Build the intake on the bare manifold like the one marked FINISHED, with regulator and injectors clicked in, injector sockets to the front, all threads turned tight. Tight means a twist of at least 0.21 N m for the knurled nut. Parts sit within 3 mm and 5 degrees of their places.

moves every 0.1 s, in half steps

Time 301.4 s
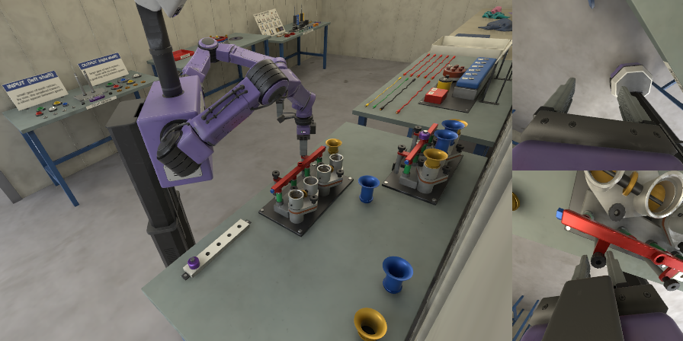C536 R536664498500600500486500401033e505566432 L518657581500600500488500401078e439580600

R500500500500362500500e531540460
R501500498500360500500
R501500498500362500500
R500500500500362500500e523544469
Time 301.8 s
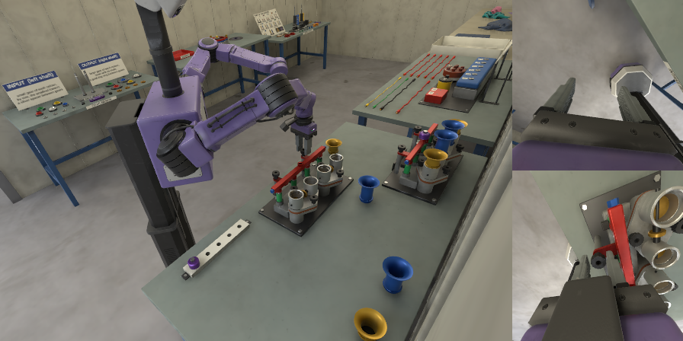C536 R536663498500600500572500431033e510573426 L518657581500600500488500401078e439580600

R497500501500362500500
R498500499500362500500
R501500498500362500500e517544477
R500500500500360500500
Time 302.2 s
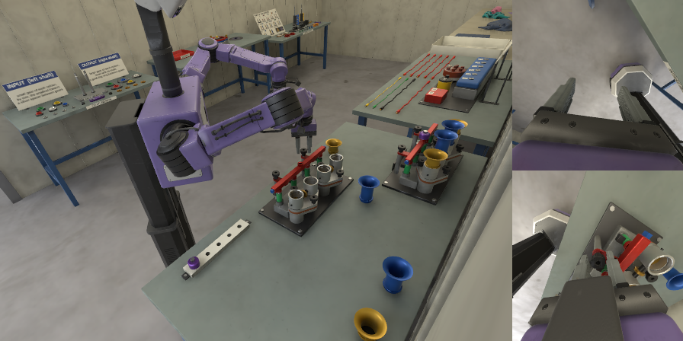C536 R536663498500600500600500507033e513581422 L518657581500600500488500401078e439581600

R500500500500360500500e515550481
R500500500500360500500
R500500500500362500500
R500500500500362500500e507542490
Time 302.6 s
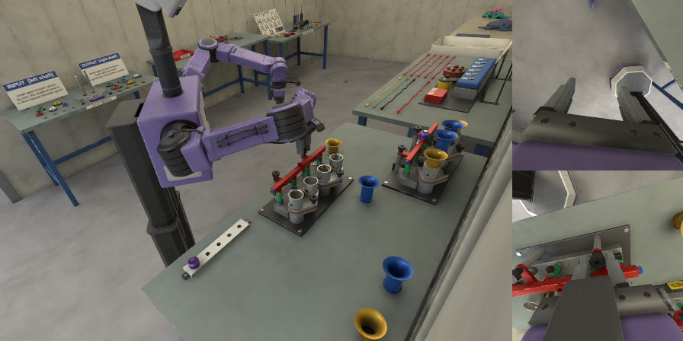C536 R536663498500600500561500579033e516589419 L518657581500600500488500401078e439580600

R500500500500362500500
R500500500500362500500e506548489
R500500500500370500500
R498500499500384500500
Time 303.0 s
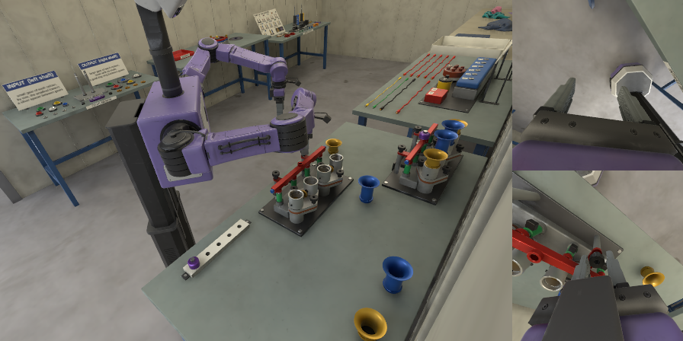C536 R536663498500600500483500599033e517596417 L518657581500600500488500401078e439581600

R500500500500422500500
R498500499500460500467
R500500500
R497500501502506501500
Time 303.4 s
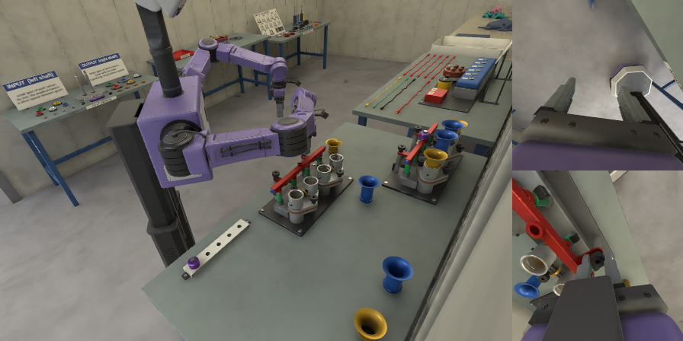C536 R536663498500600500450501587026e517598417 L518657581500600500488500401078e439580600

R497500501502548501500e500490500
R497500501502592501500e499478502
R499500502500626500500e497470505
R499500502500636500500
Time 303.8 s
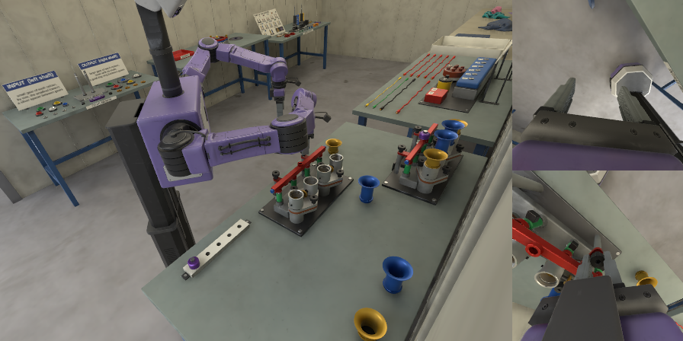C536 R536663498500600500491500600025e517595417 L518657580500600500488500401078e439580600

R498500504500638500500e494460511
R498500504500638500500
R498500504500640500500e492460511
R498500504500640500500
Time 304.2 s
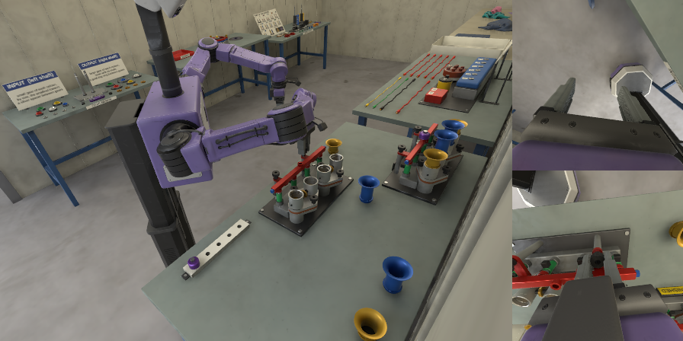C536 R536663498500600500568500574025e515588419 L518657580500600500488500401078e439580600

R498500504500640500500e490460515
R498500504500638500500
R498500504500638500500e485458519
R500500504500638500500
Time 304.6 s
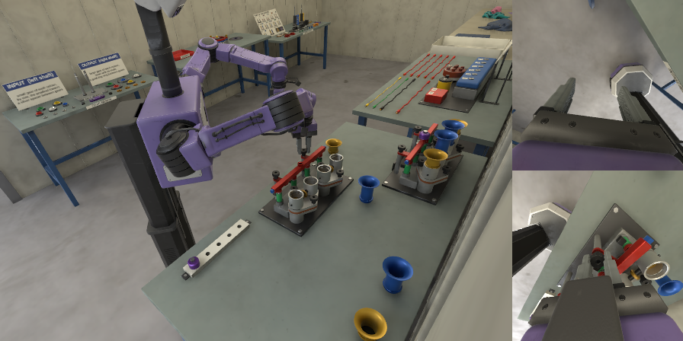C536 R536663497500600500600500509025e513580422 L518657580500600500488500401078e439580600

R500500504500638500500e480458524
R500498504500638500500
R500498504500640500500e479460527
R500498504500640500500
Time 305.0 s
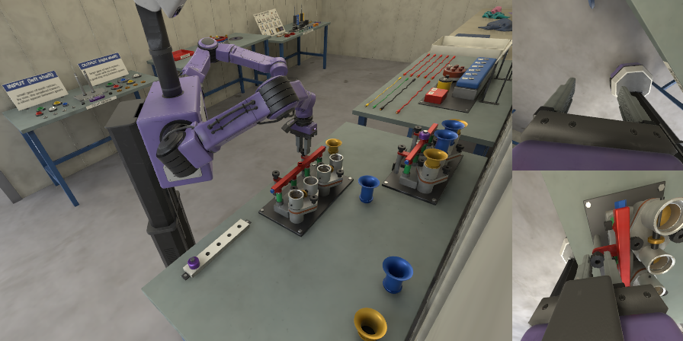C536 R536664498500600500567500425025e510573427 L518657580500600500488500401078e439580600

R500498504500640500500
R501498503500638500500e470464534
R501498503500638500500
R501498503500638500500
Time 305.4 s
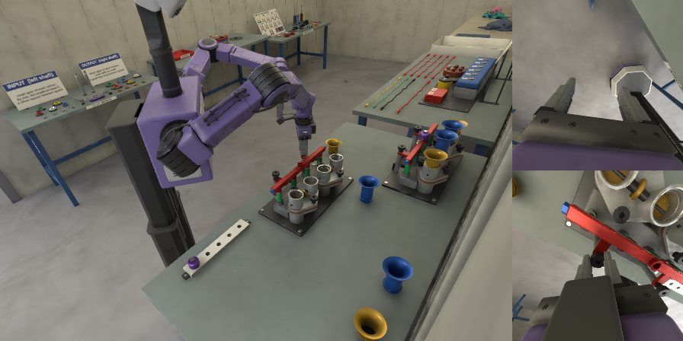C536 R536664498499600500489500401025e505566432 L518657581500600500488500401078e439581600

R501498503500638500500e465468540
R501498503498638499500
R501498503498638499500e464476542
R502498501498632499500
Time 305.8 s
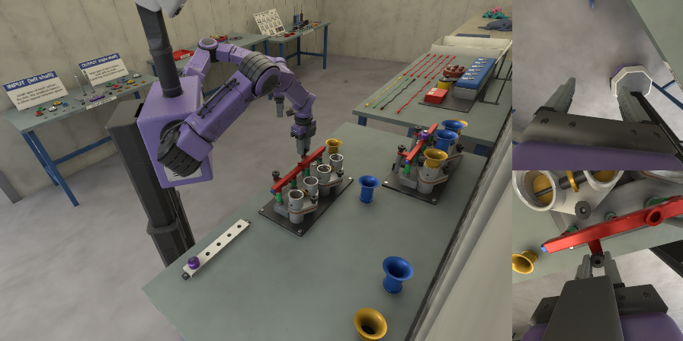C536 R536664498499600500419500441025e499561439 L518657580500600500488500401078e439580600

R502498501498592499500
R500498500498548499500
hold
hold
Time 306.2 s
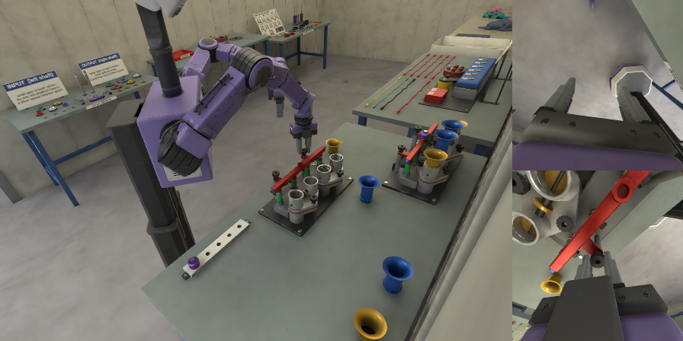C536 R536664498500600500402500478025e495560443 L518657581500600500488500401078e439580600

hold
R500498500500500500510
R500498500500500500508
R500498500500492500500
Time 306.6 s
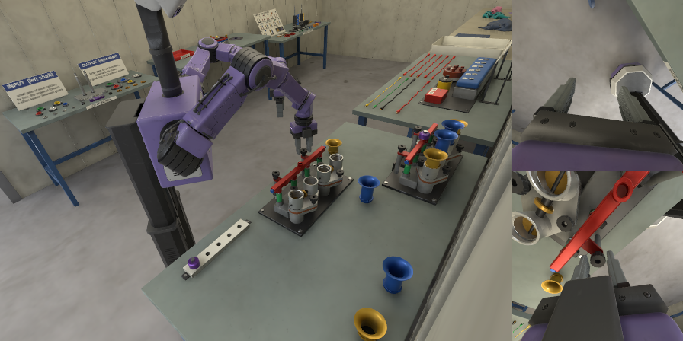C536 R536663498500600500402500479033e495559443 L518657581500600500488500401078e439580600

R500500500500460500500
R500500500500422500500e525514475
R500500500500388500500
R501500498500372500500
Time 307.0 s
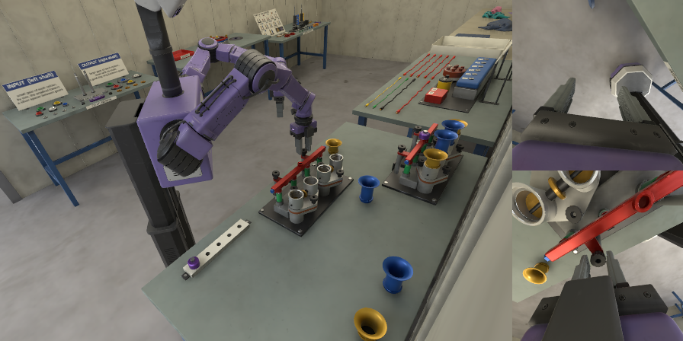C536 R536663498500600500417500444033e498561439 L518657581500600500488500401078e439580600

R501500498500364500500e538528459
R499500497500362500500
R500500500500362500500
R500500500500362500500e533536464
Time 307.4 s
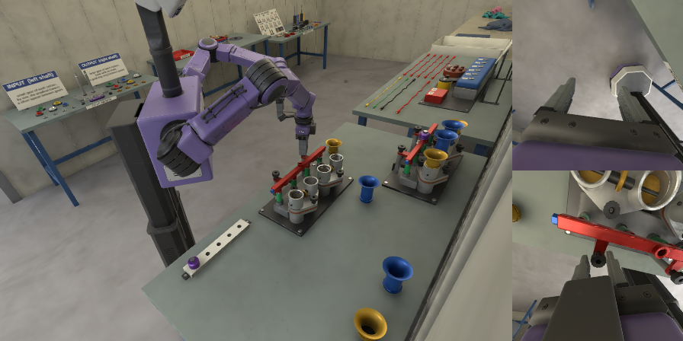C536 R536663498500600500485500401033e504566433 L518657581500600500488500401078e439580600

R500500500500364500500
R500500500500364500500e531542464
R500500500500362500500
R500500500500362500500
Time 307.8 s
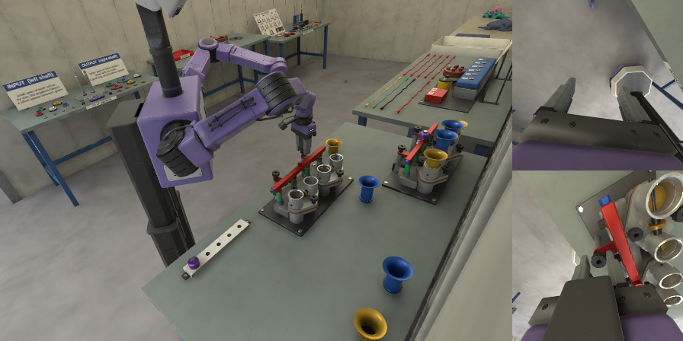C536 R536663498500600500563500422033e510573427 L518657581500600500488500401078e439580600

R501500498500362500500e521544473
R500500500500362500500
R500500500500362500500e519548474
R500500500500362500500
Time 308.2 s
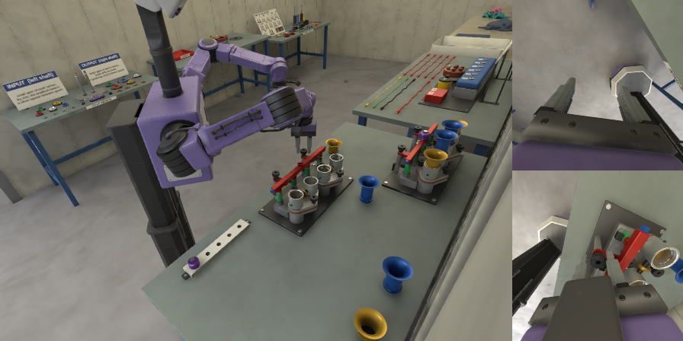C536 R536663498500600500600500494033e513580422 L518657581500600500488500401078e439581600

R500500500500362500500
R498500499500362500500e512544482
R500500500502362501500
R501502498502362501500
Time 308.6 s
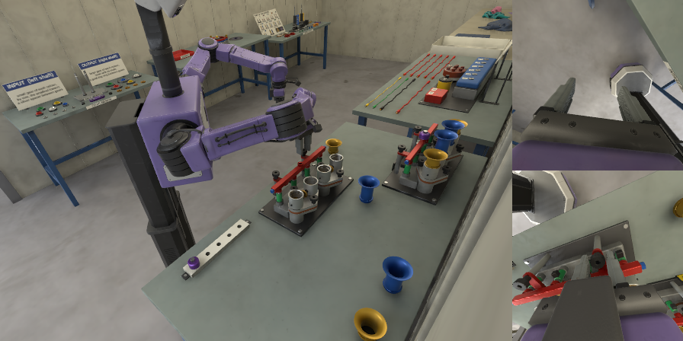C536 R536663498500600500571500570033e515588419 L518657581500600500488500401078e439580600

R500502500500362500500e506542485
R500500500501364498500
R498500499500370500500e505544491
R500500500500384500500
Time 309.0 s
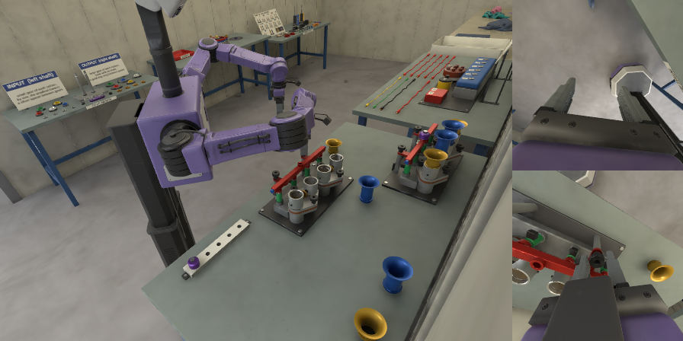C536 R536663498500600500497500600033e517595417 L518657581500600500488500401078e439580600

R498502499500420500500
R500502500501460498467
hold
R499500502500508500500
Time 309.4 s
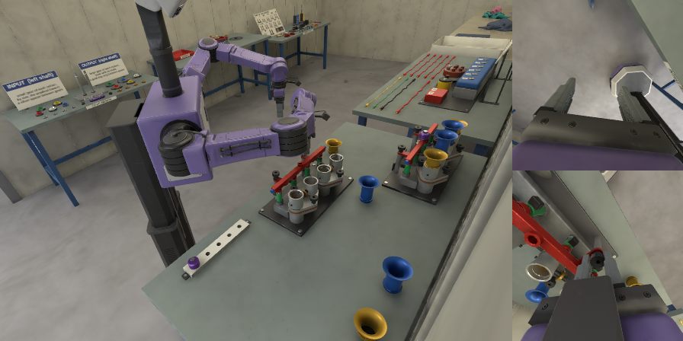C536 R536664498500600500463500593026e517598417 L518657581500600500488500401078e439580600

R499500502500550500500e499490502
R499500502500598500500
R497500501500634500500e497464510
R496500503502646501500
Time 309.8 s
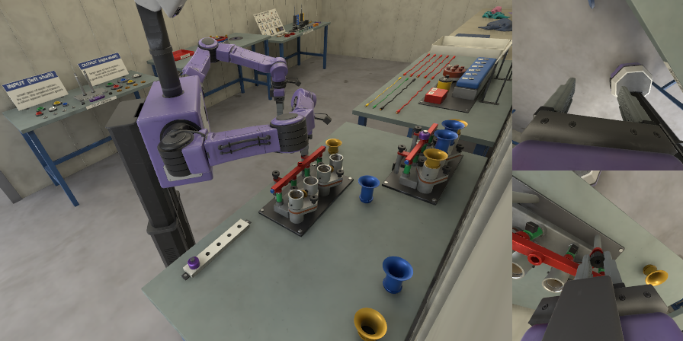C536 R536664498500600500497500600025e516594418 L518657580500600500488500401078e439580600

R496500503502648501500e494458511
R498500504500648500500
R498500504500648500500e490456515
R498500504500648500500
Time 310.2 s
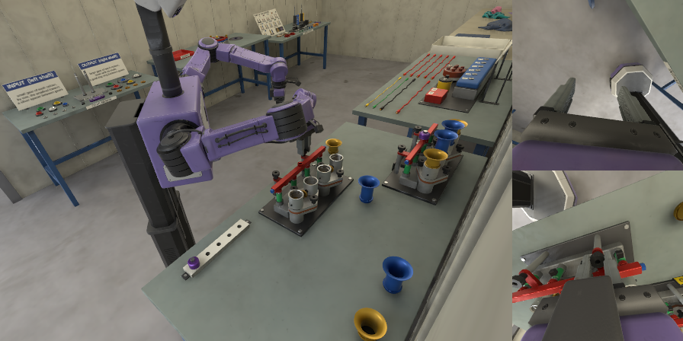C536 R536664497500600500582500557025e515586420 L518657580500600500488500401078e439580600

R498498504500648500500e487458516
R500498504500648500500
R500498504500648500500
R500498504500648500500e479454525
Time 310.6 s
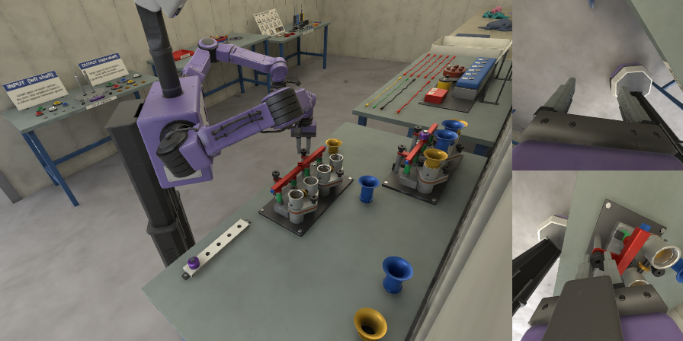C536 R536664497500600500596500473025e512578423 L518657580500600500488500401078e439581600

R500498504500648500500
R500498504500648500500e476458528
R500498504500648500500
R501498503500648500500e471460537
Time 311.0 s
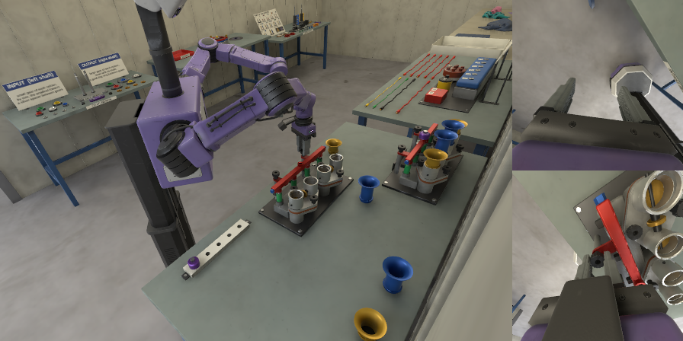C536 R536664498500600500540500408025e508571428 L518657580500600500488500401078e439581600

R501498503500648500500
R501498503500648500500e467464539
R501498503498648499500
R501498503498648499500e463470544
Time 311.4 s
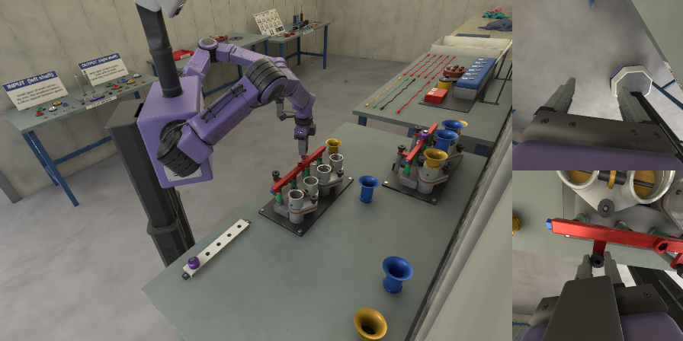C536 R536664498499600500454500411025e503564435 L518657581500600500488500401078e439580600

R502498501498648499500
R502498501498638499500
R502498501498598499500
hold
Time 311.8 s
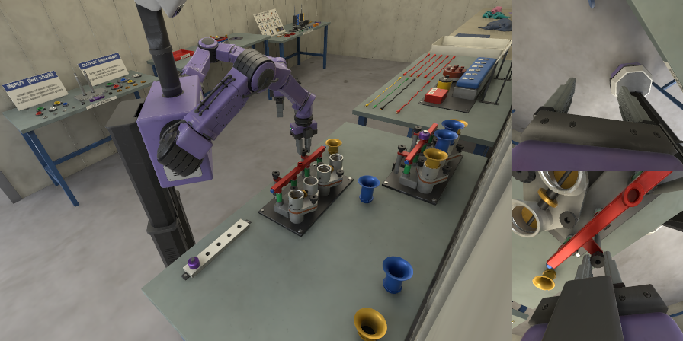C536 R536664498500600500404500473025e496560442 L518657581500600500488500401078e439580600

hold
R500498500500502500500
hold
hold
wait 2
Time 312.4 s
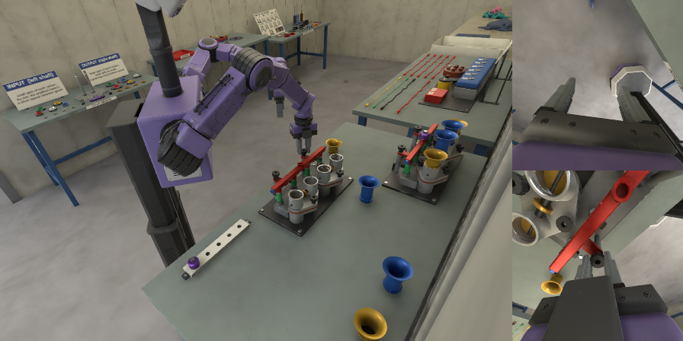C536 R536664498500600500402500479025e496560443 L518657581500600500488500401078e439580600

R500498500500500500510
R500498500500500500508
R500498500
hold
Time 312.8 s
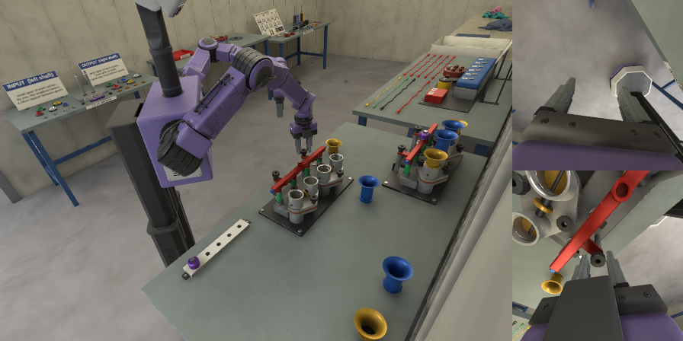C536 R536664498500600500402500479033e495560443 L518657581500600500488500401078e439580600

R500500500500478500500
R498500499500442500500e519510478
R498500499500402500500
R501500498500376500500
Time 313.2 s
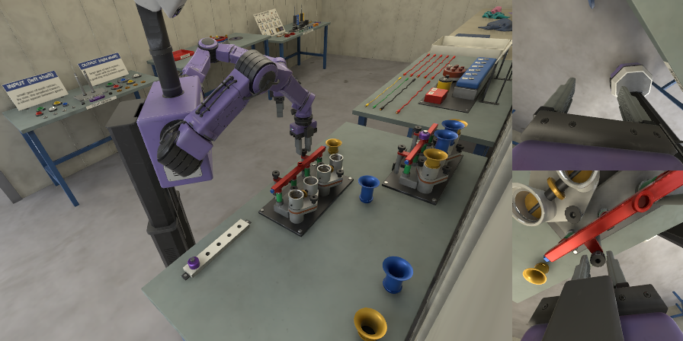C536 R536664498500600500412500453033e498561440 L518657581500600500488500401078e439581600

R501500498500362500500e538526459
R501500498500358500500
R500500500500356500500e539536457
R500500500500356500500
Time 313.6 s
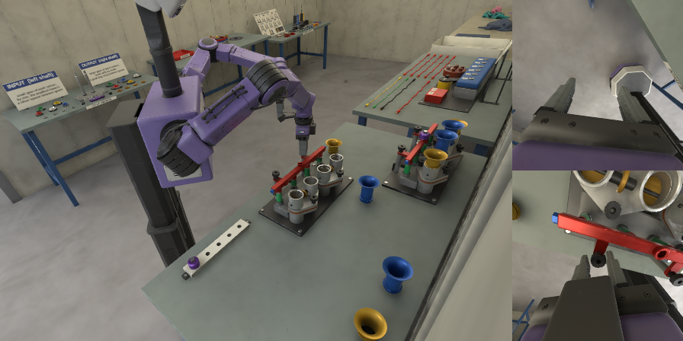C536 R536664498500600500488500401033e504566433 L518657581500600500488500401078e439580600

R500500500500356500500e534542462
R500500500500358500500
R500500500500358500500e529544468
R500500500500358500500
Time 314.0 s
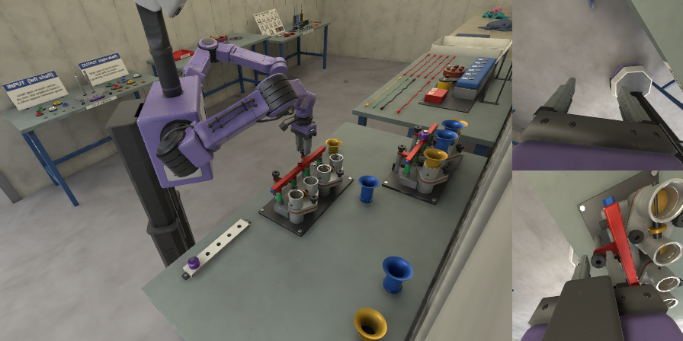C536 R536664498500600500559500419033e510573427 L518657581500600500488500401078e439580600

R500500500500356500500e522546471
R500500500500356500500
R500500500500356500500e519548478
R500500500500356500500
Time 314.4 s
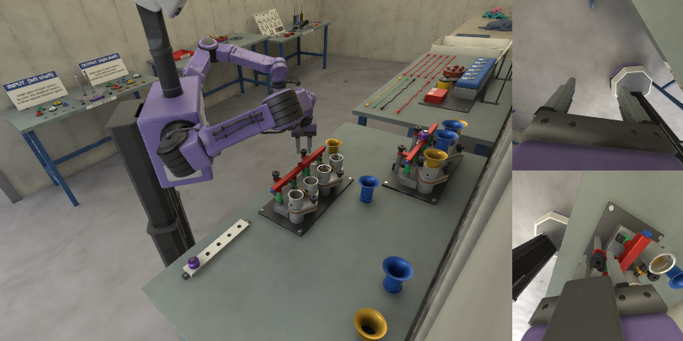C536 R536664498500600500600500504033e513581422 L518657581500600500488500401078e439581600

R500500500500356500500e515548481
R498500499500356500500
R500500500502356501500e510544485
R500500500500356500500e508542486
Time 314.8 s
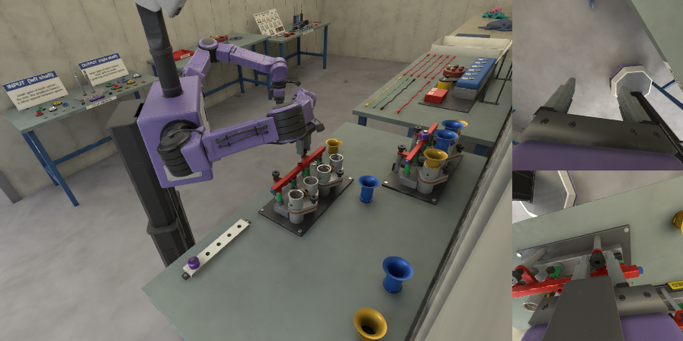C536 R536664498500600500561500579033e516588419 L518657581500600500488500401078e439580600

R500500500500356500500
R500500500500356500500e505544487
R498500499500362500500
R500502500500372500500e502542488
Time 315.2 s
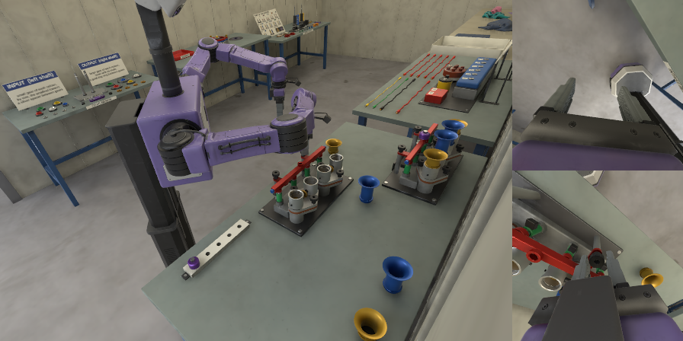C536 R536664498500600500481500598033e517596417 L518657581500600500488500401078e439580600

R500502500500400500500
R500502500500442500500
R501500498500476500467
R500500500
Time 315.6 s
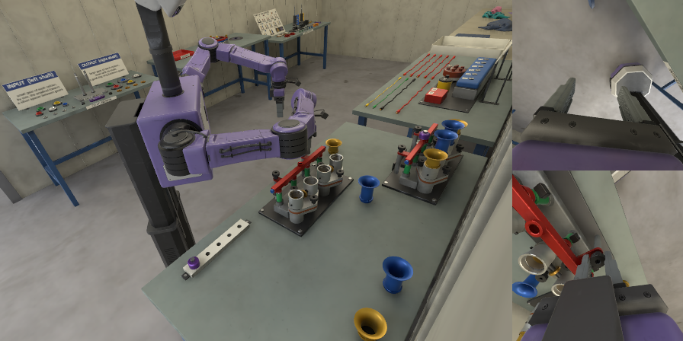C536 R536664498500600500448500585027e517600417 L518657581500600500488500401078e439580600

R497500501502524501500
R497500501502570501500e499484497
R497500501500608500500
R497500501500630500500e497464505
